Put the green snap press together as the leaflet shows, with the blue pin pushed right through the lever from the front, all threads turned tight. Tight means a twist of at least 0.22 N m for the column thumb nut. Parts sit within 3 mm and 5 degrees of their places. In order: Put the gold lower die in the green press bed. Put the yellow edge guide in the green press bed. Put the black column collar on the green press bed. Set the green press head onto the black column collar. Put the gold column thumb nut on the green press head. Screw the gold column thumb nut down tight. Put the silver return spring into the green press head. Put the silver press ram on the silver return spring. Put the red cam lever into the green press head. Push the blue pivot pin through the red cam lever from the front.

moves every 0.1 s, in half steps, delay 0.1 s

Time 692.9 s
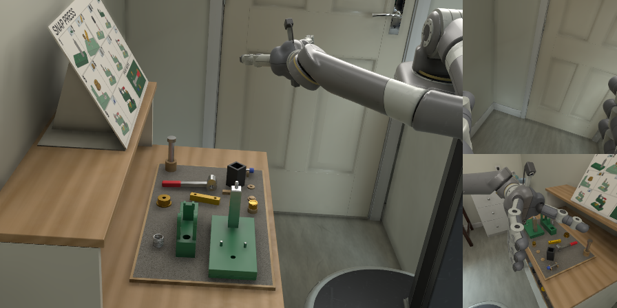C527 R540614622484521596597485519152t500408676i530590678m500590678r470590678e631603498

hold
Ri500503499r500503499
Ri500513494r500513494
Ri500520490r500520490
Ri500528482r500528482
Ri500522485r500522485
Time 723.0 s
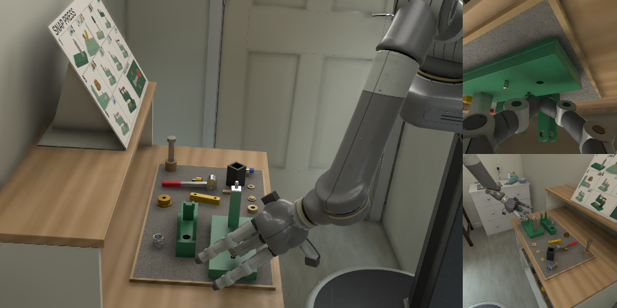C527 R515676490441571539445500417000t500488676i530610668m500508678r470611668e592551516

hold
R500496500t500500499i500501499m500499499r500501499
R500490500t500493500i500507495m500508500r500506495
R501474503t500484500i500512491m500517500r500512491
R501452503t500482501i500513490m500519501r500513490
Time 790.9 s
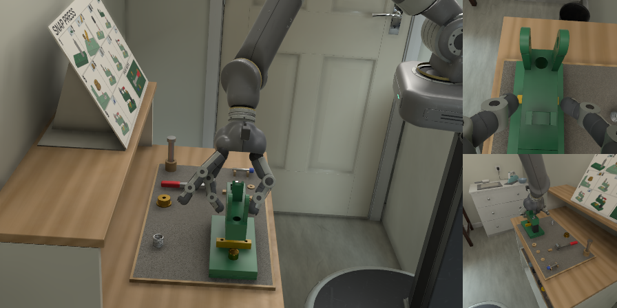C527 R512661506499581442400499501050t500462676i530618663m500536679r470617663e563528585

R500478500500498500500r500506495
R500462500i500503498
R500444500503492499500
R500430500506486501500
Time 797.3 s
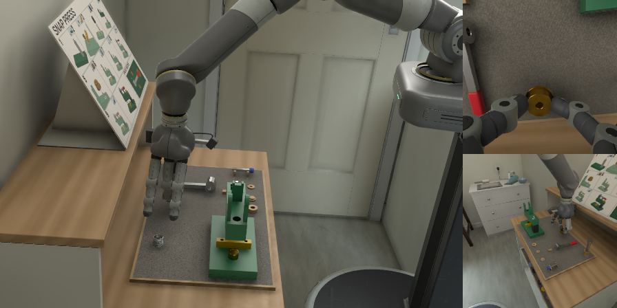C527 R479675544500600500479500402024t500474675i530605672m500522677r470605672e555545572

R567428457501524498500t500518493i500495502r500495503
R568428455501524498500i500497501
R568428455501524498500i500497502r500496502
R567430457499524497500i500495502
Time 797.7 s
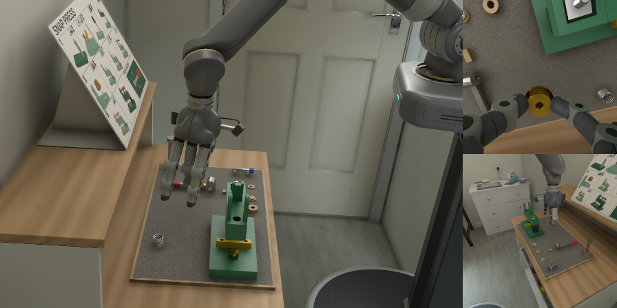C527 R494659534499600500462500407024t500474675i530601673m500522678r470601674e567528567

R567432457499522497500
R568446455501524498500i500498501r500498500
R565466456501522498500i500498501r500498501
R542496471501514498500
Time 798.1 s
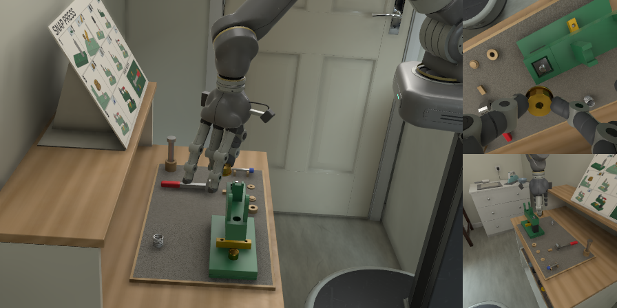C527 R507647526499600500447499415024t500474675i530596676m500522678r470598675e576518564

R516516490501506498500r500497501
R503516499
hold
R501498498
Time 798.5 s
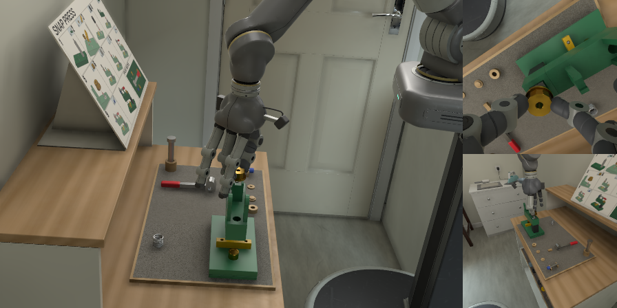C527 R513648522500600500442500419024t500474675i530595676m500522678r470595676e579517562

hold
hold
R500500500
R500502500
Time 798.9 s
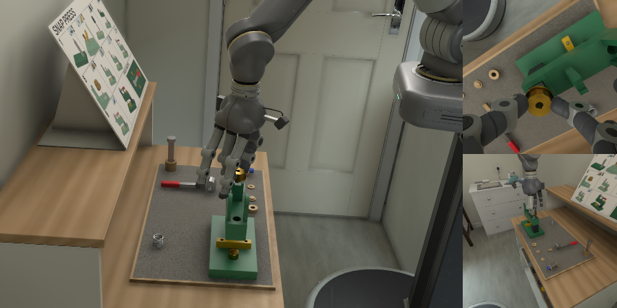C527 R513648522500600500442500419024t500474675i530595676m500522678r470594676e579517562

R500508500
R502512501
R502512501
R500512500
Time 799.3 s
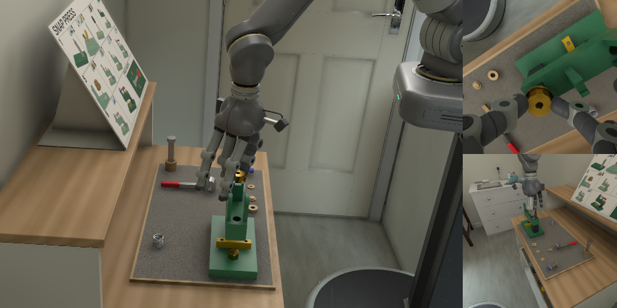C527 R513650522500600500442500419024t500474675i530595676m500522678r470594676e578518561

R500512500
R500510500
R500506500
R500504500
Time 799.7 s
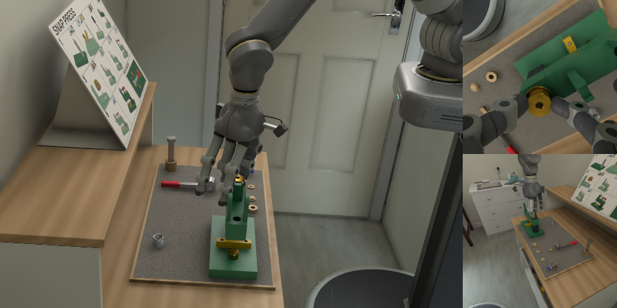C527 R513653522500600500442500419024t500474675i530595676m500522678r470594676e577519561

hold
hold
hold
R502500501500544500500
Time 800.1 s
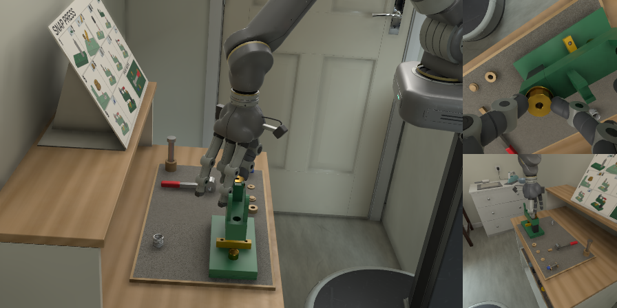C527 R513653522500600500442500419024t500474675i530595676m500522677r470594676e577519561

R502500501500586500500
R502500501500598500500
R502500501500598500500
R502500501500600500500
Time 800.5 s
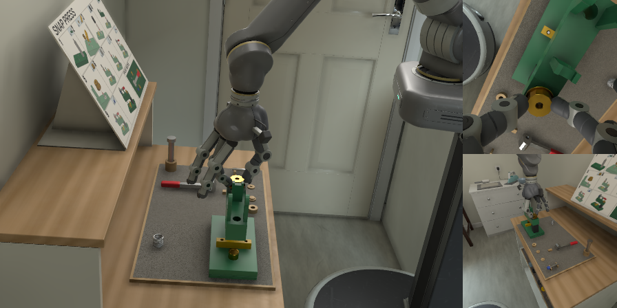C527 R513653522500600500403500476024t500474675i530595676m500522677r470594676e580519555

R502500501500600500500
R502500501500600500500e521506461
R502500501501598498500
R502498501501598498500
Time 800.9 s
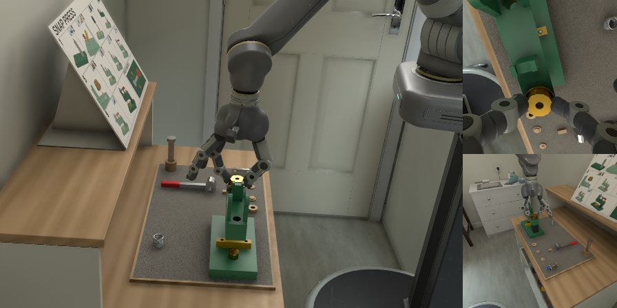C527 R513653522500600500409500542024t500474675i530595676m500522677r470594676e583520549

R502498501500592500500
R502498501500556500500
R502498501500518500500
hold
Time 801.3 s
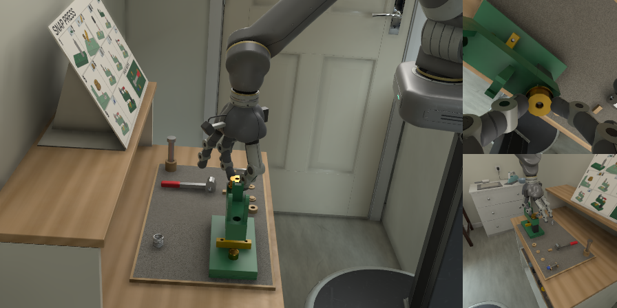C527 R513653522500600500444500583024t500474675i530595676m500522677r470594676e587522543

hold
R500500500500494500500t500514496m500479492
R500500500500486500500t500505499m500492498
R500498500498452499500t500499500m500501500
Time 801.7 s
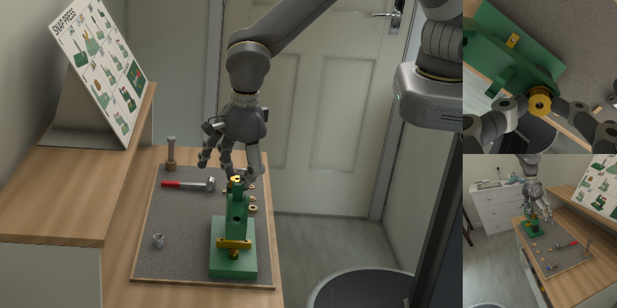C527 R513653522500600500440500580025t500474675i530595676m500523678r470594676e586522543

R501500498498418499500t500498500m500502500
R500500500500406500500t500497500m500502500
R500500500500404500500
R500498500500402500500
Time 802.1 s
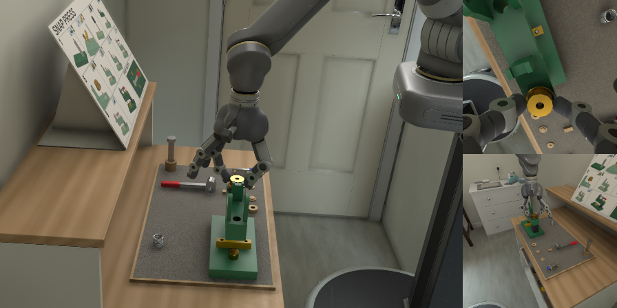C527 R513653522500600500406500533031t500472676i530595676m500526678r470594676e584520548

R500498500500402500500t500500499m500500499
R500500500500404500500
R500500500500404500500t500501500
R500500500498404499500t500500501i500507497m500501500r500507497
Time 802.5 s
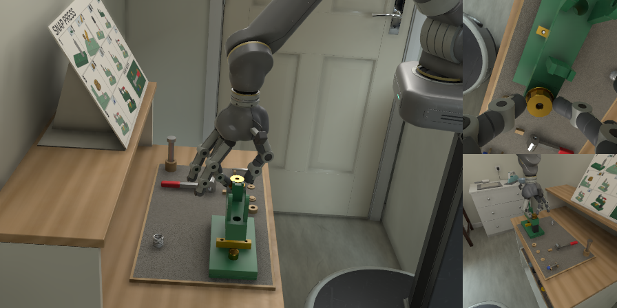C527 R513653522500600500413500451031t500471675i530595676m500526677r470594676e579519557

R500500500498410499500i500513493r500514493
R500500500500446500500
hold
R502500501500498500500
